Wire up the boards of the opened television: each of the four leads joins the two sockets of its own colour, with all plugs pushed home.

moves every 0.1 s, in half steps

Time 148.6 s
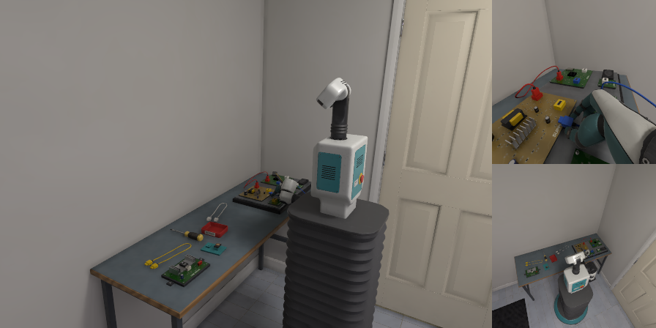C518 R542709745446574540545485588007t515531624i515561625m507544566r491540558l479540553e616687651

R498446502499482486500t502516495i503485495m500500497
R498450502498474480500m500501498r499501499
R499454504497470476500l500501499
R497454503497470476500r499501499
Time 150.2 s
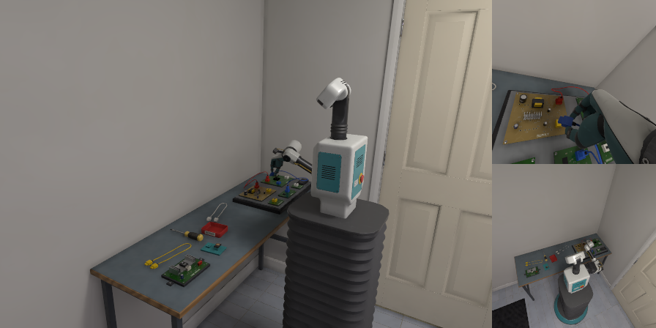C518 R541676747483598504453488588007t515532624i517561625m507545563r490542556l478542551e622669686

R498460502500464482500t503515496i501485495r500501500
R498460502500464484500
R498460500501464485500
R498460500501464487500
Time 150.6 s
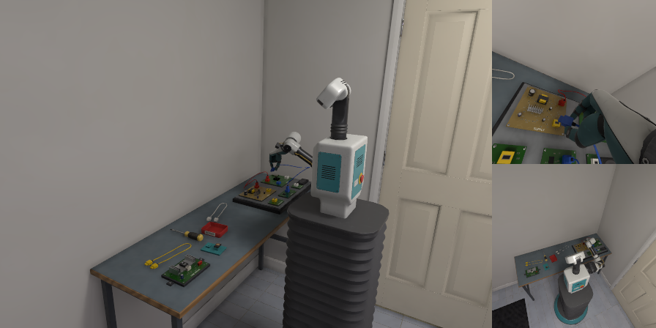C518 R541669748493600502434494575007t516531624i515561625m507545563r490542556l478542551e620662694

R498462500500466490500
R500468500500472492500
R500480500499484496500
R500492498500494498500
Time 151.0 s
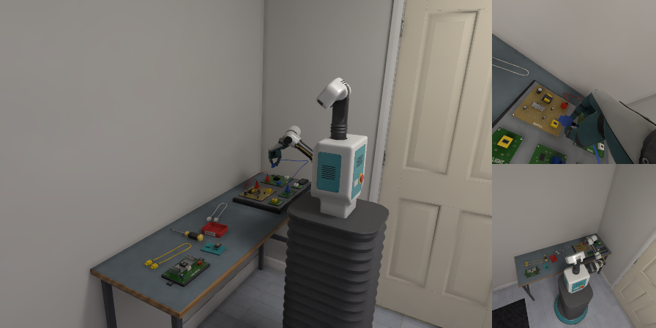C518 R542663749500600501419499559007t517532624i515561625m507545563r490543556l478542551e619657698

hold
hold
hold
hold
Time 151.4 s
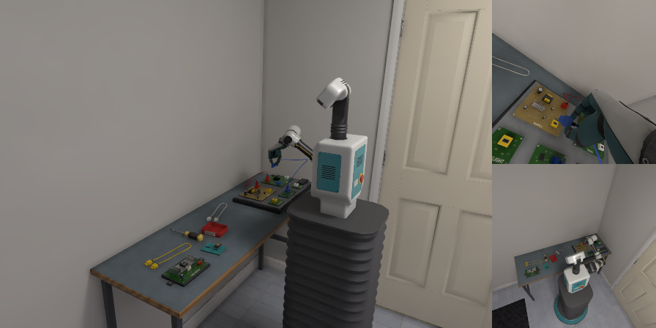C518 R541663749500600501419499558007t517532624i515561625m507545563r490543556l478542551e619657698

hold
hold
Rt500515495
hold
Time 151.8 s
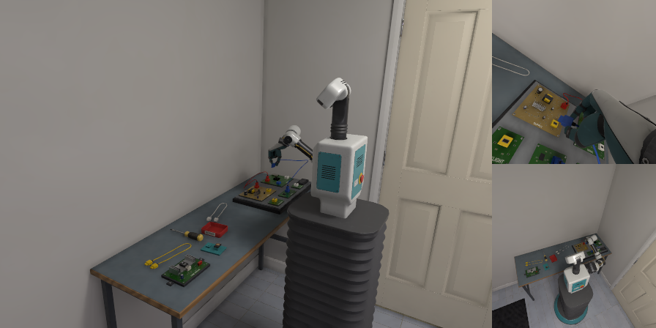C518 R541663749500600501419499558007t517532624i515561625m507545563r490543556l478542551e619657698

R501496496
hold
R499496496
hold
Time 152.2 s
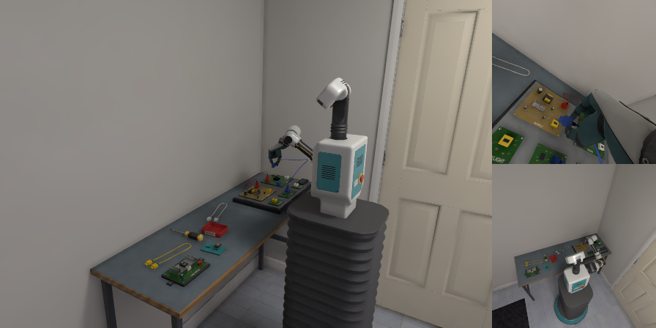C518 R542663748500600501419499558007t516532624i515561625m507545563r490543556l478542551e619657698

B499498501
B498493503
B497487506
R504498501 B495481508
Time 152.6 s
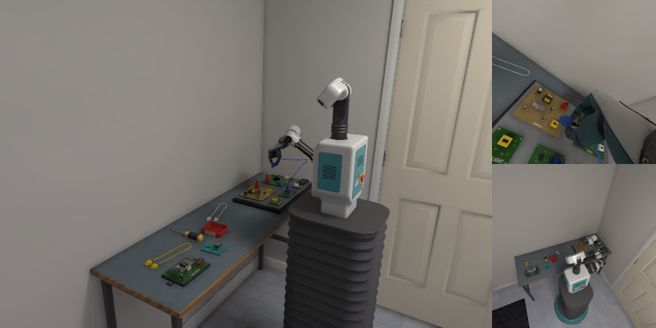C518 R542663749500600501418499558007t516532624i515561625m507545563r490543556l478542551e620657700

B494475511
B492470513
B491466515
B490462517
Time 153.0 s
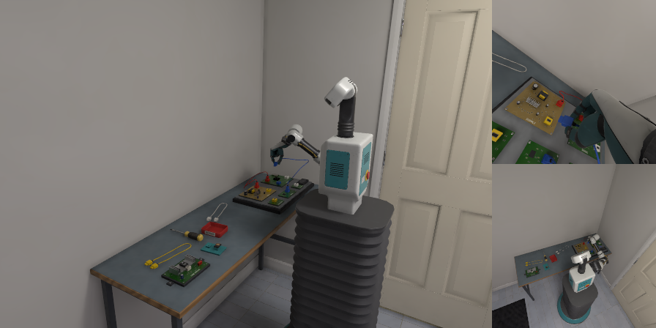C518 R546663756500600501416500555007t516532624i515561625m507545563r490543556l478542551e626657710

B490459519
B490457520
B489454520
B489453520
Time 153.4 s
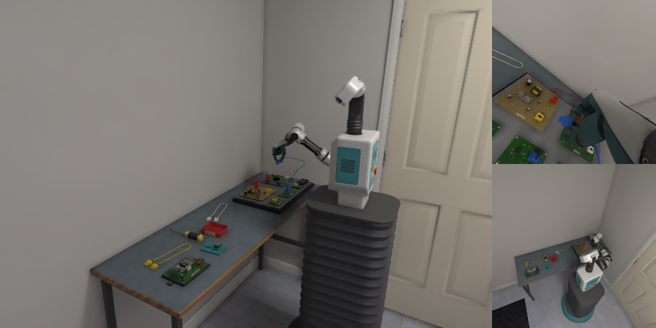C518 R550663766500600501413499550007t516532624i515561625m507545563r490543556l478542551e632657724

B488453521
B489454521
B489456520
B490459518
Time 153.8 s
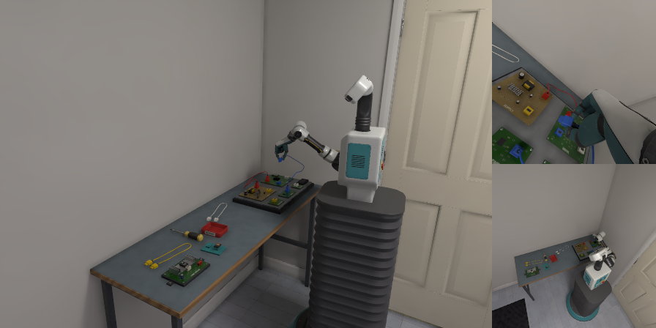C518 R554663777500600501411499545007t516532624i515561625m507545563r490543556l478542551e638657740

B490461517
B491465516
B492469514
B494475512
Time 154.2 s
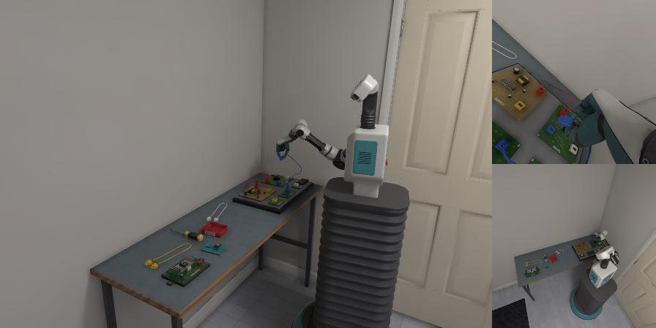C518 R557663786500600501409499540007t516532624i515561625m507545563r490543556l478542551e642657752

B495480509
B496486506
B498492503
hold
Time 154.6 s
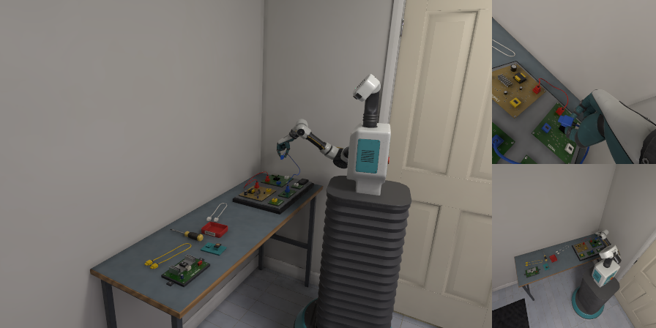C518 R558663790500600501408499539007t516532624i515561625m507545563r490543556l478542551e644658758

hold
hold
hold
hold
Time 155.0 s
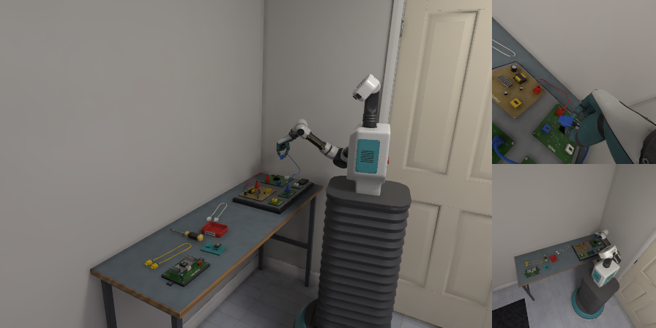C518 R557663789500600501408499539007t516532624i515561625m507545563r490543556l478542551e644657758

hold
hold
hold
hold
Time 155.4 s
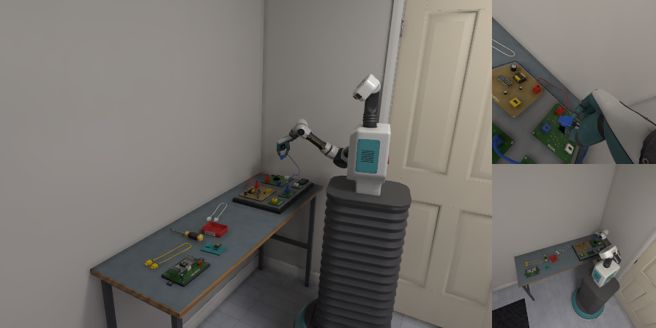C518 R557663790500600501408499539007t516532624i515561625m507545563r490543556l478542551e644657758

R502502498502490500500
R502508502506478499500
R503516503508468498500
R502518502508462498500
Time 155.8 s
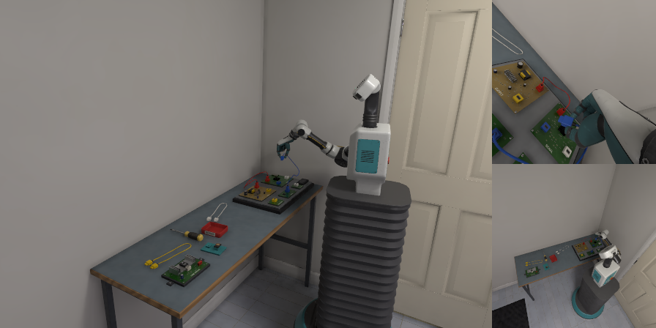C518 R558665790500600504404499526007t516532624i515561625m507545563r490543556l478542551e647656759

R504520501508460500500
R504518501509460502500
R504518501509460504500
R502520500509460504500
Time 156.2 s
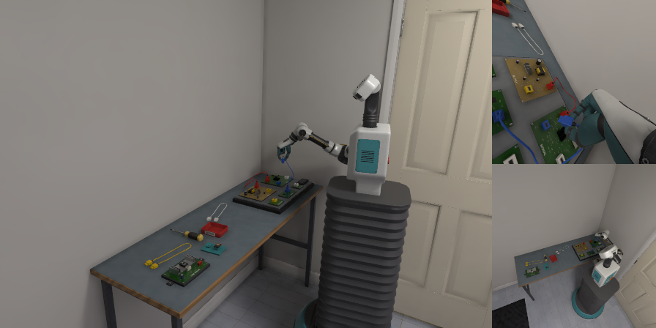C518 R558670791498599510400498498007t516532624i515561625m507545563r490543556l478542551e652653762

R502522502510460506500
R502522500508462508500
R504522499508462508500t500516495i503483494
R504522499510462510500t500515495i503484495
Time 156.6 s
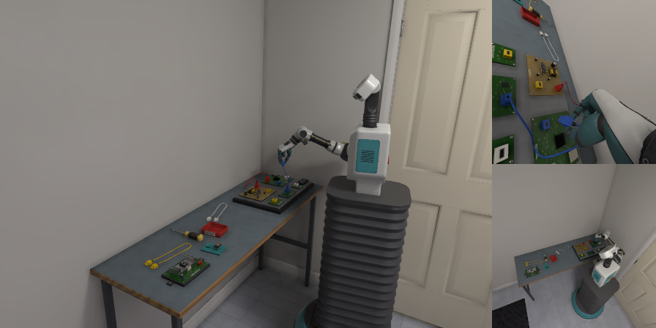C518 R558675792490598514405494471007t515532624i515561625m507545563r490543556l478542551e656650763

R504524499511462512500
R504522499511464514500t501516495i502483494
R506524499512464516500t502515495i502484494
R506524499512464516500
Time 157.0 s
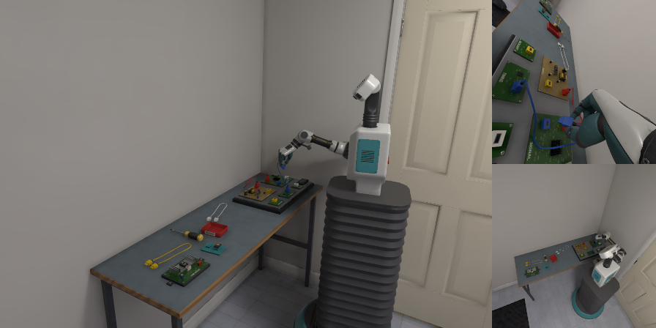C518 R559680792478596518414490449006t514532624i515561625m507545563r490543556l478542551e660648764

R506524499512466518500i503485495
R504524499515468519500
R504524499515470521500
R505524497515472521500
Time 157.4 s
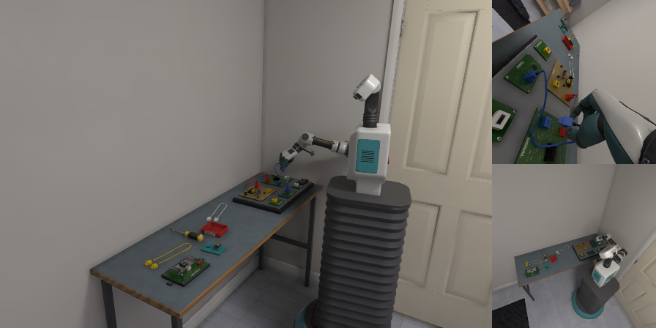C518 R559686793460589519432485428007t514532624i517561625m507545563r490543556l478542551e662647764

R505524497516476523500
R503524497516478523500
R505522497518480525500
R505524497518482525500t503515496
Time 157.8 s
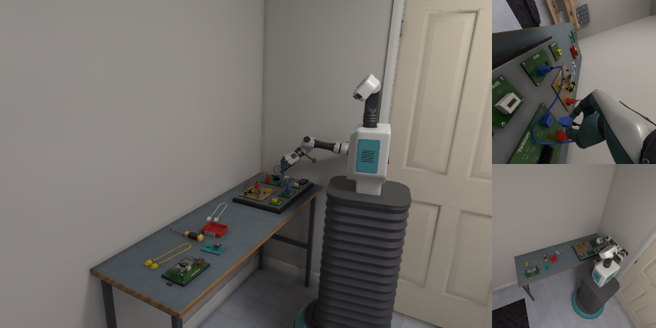C518 R559691793442579521448484416007t514532624i517561625m507545563r490543556l478542551e666647764

R505532497512488516500
R503540497506494509500
R501528496
hold
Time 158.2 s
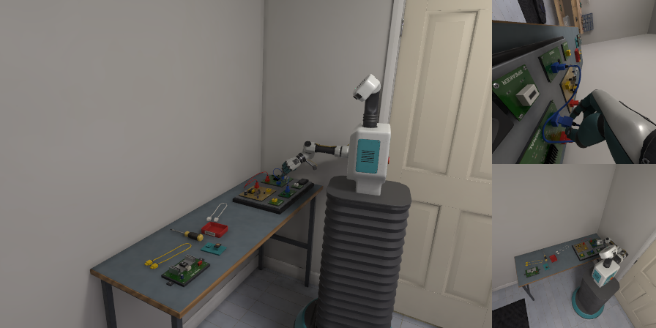C518 R560697793435573522453485413007t515531624i517561625m507545563r490543556l478542551e666650762

Rt503516495
hold
hold
hold
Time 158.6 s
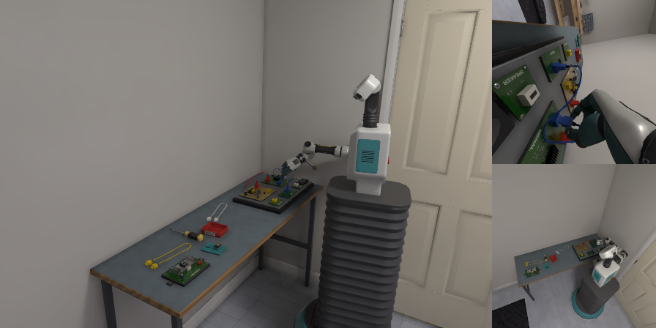C518 R560698793435573522453485413007t515531624i517561625m507545563r490543556l478542551e666650762

R489502498498502500500t503514495i501487495
R479506497494502501500t503513496i500488496
R472508494494504501500t503511497i501489497
R472506494t502510497i501490497
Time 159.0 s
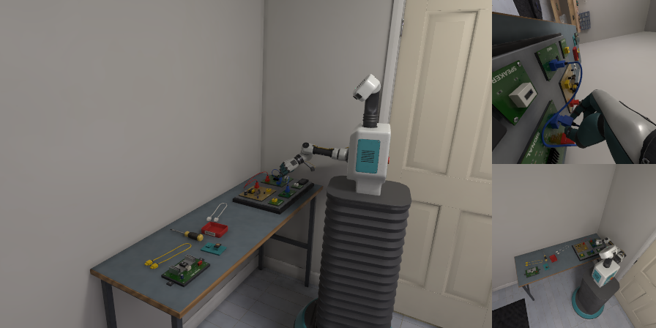C518 R555699792435573521452482414007t517531624i515562626m507545563r490543556l478542551e662654760

R474506496
R477504499500500502500t500509497i501491497
R486504501t500509498
R495500503
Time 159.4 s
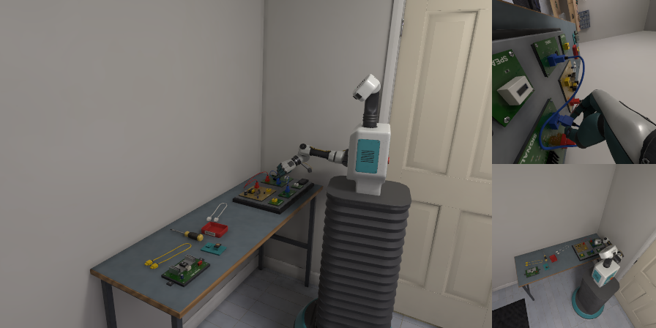C518 R552701792434573521452481414007t516531624i515561625m507545563r490543556l478542551e656658758

R503498505
R506500507
R506500501509500504500
R505500493520502508500t500508498
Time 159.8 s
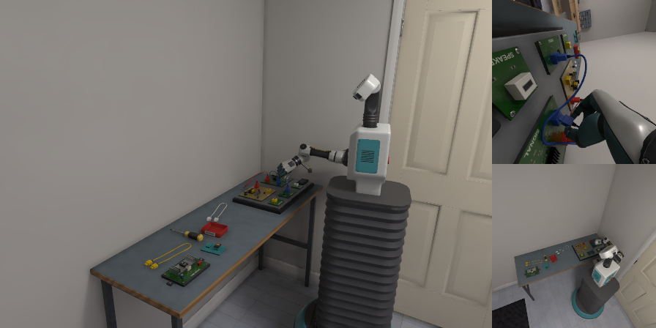C518 R552701793433570524452484414007t517531624i515562625m507545563r490543556l478542551e657657758

R505500487525502511500
R505500487525500509500t500510497i501489497
R504500489516500507500t501512496i502488496
R503500493506500501500t501514496i502486496
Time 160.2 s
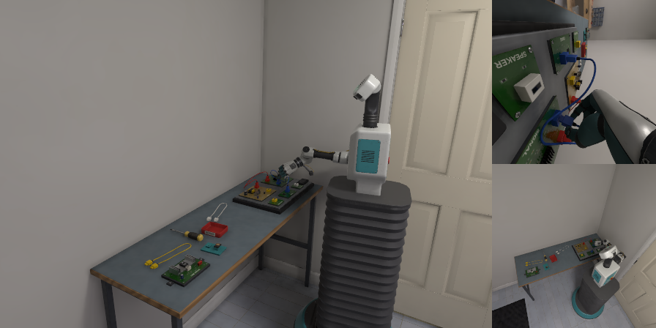C518 R553701792430563533452493412007t516532624i515562625m507545563r490543556l478542551e663657757

R501498496495502487500t502515495i503484495
R499496496486504474500t502517494i503482494
R499496496483504469500t502518494i503481493
R499496496482506467500
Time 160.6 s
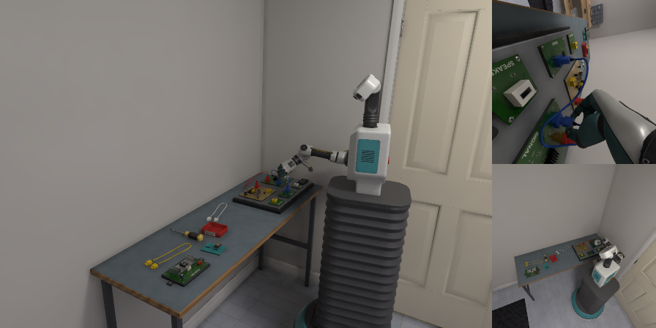C518 R553701792441576529449493414006t515532624i515562626m507545563r490543556l478542551e660658757

R499496496482504467500
R498498498480502468500
R496496501480500468500
R496498501480500468500t504515495i503483494
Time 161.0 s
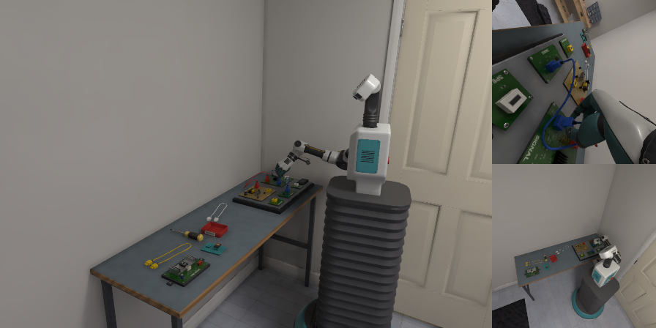C518 R554701791461590518447494415006t515532624i515562625m507545563r490543556l478542551e647660756

R494498501480498468500t504517494i503481493
R494498501481498470500t502516495i503482494
R494498501483498469500t501518494i503481493
R496498501483498471500
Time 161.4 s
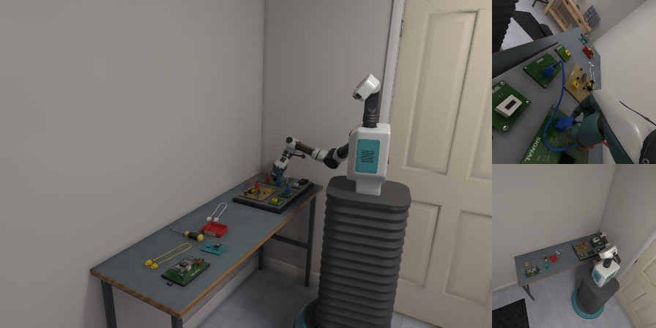C518 R553702792481598505447494416006t514532624i515562626m507545563r490543556l478542551e630657755

R498496498489498480500
hold
R503498495500500498500
hold
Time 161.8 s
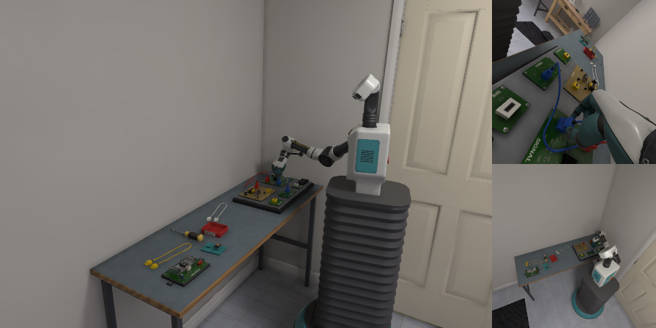C518 R553702792487599501447494416006t514532624i515562626m507545563r490543556l478542551e622654755

hold
R503500495507500505500t504527489i505471487
R505502493512500508500t506535483i508464480
R506502492512500508500t506536483i508463480
